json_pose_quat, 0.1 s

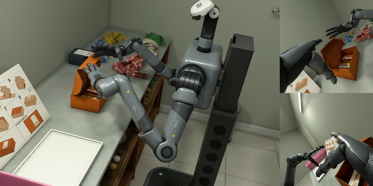R 496 7 1067, -36 92 -11, 87 38 32, 96, tips 17 -13 122, 33 142 97, 6 152 101, -21 136 105. L 491 213 1008, 35 -45 -82, -58 59 -57, 96, tips 17 13 122, 33 -143 96, 6 -153 101, -21 -136 105. Base. Camera 6 1368 1723, 20 -84 -51, -95 -29 11
{"right": {"position": [0.496, 0.007, 1.067], "rotation": [0.482, -0.315, -0.677, -0.459], "gripper": 0.096, "thumb": [0.017, -0.013, 0.122], "index": [0.033, 0.142, 0.097], "middle": [0.006, 0.152, 0.101], "ring": [-0.021, 0.136, 0.105]}, "left": {"position": [0.491, 0.213, 1.008], "rotation": [0.082, -0.352, 0.887, -0.289], "gripper": 0.096, "thumb": [0.017, 0.013, 0.122], "index": [0.033, -0.143, 0.096], "middle": [0.006, -0.153, 0.101], "ring": [-0.021, -0.136, 0.105]}, "base": [0.000, 0.000, 0.000]}

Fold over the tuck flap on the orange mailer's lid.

{"right": {"position": [0.499, 0.007, 1.021], "rotation": [0.466, -0.289, -0.691, -0.472], "thumb": [0.017, -0.013, 0.121], "index": [0.034, 0.143, 0.097], "middle": [0.006, 0.153, 0.101], "ring": [-0.020, 0.136, 0.105]}, "left": {"position": [0.498, 0.215, 1.013], "rotation": [0.004, -0.420, 0.859, -0.292], "index": [0.033, -0.143, 0.097], "middle": [0.006, -0.152, 0.102], "ring": [-0.020, -0.136, 0.105]}}
